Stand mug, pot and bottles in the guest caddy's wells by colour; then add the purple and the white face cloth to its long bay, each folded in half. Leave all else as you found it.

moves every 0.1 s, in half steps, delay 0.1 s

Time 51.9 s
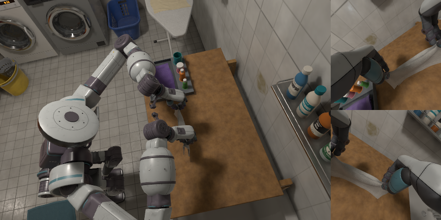C559 R493770365503600500599497516000t522547653i530567655m506565654e460737243 L485770413503600500401503484000t523450651i529429654m506431653e411744509

R485500612e548476607 L483498611
R483502611501500498500e543480612 L483502611e407536552
R485498612e535476614 L485498612501498498500
R485500612502498497500 L483500611
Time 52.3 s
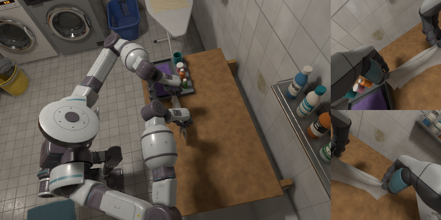C559 R490770389504600501599496516000t522547653i530567655m506565654e471732267 L482770437504600501401504483000t523450651i529429654m506431653e391750522

R483502611 L481502610501500498500
R484502609 L483500611501500498500
R483500611499498497500 L485500612e405510523
R485500612 L483502611501498498500
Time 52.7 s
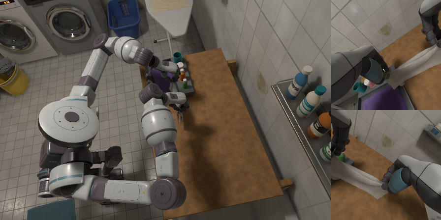C559 R486770412505600501598495517000t522547653i530567655m506565654e476729291 L478770461505600501402505483000t523450651i529429654m506431653e371755529

R483498611502500497500 L483500611
R484502609502500497500 L483502611499500497500
R486500610 L485500612499500497500
R486500610502498497500 L483500611
